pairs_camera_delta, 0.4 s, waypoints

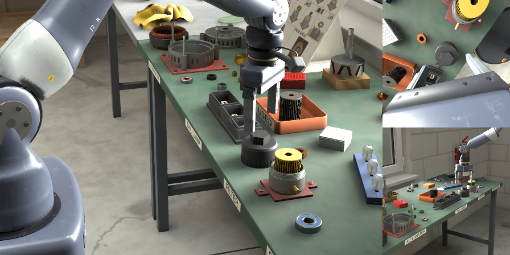R 145 -23 1322, 1 90 43, -53 37 -76, 96. Camera 649, 0 -90 -43

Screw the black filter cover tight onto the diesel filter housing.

position x=-1 y=+72 z=+35 rotation rx=+0.2 ry=+0.1 rz=+0.1
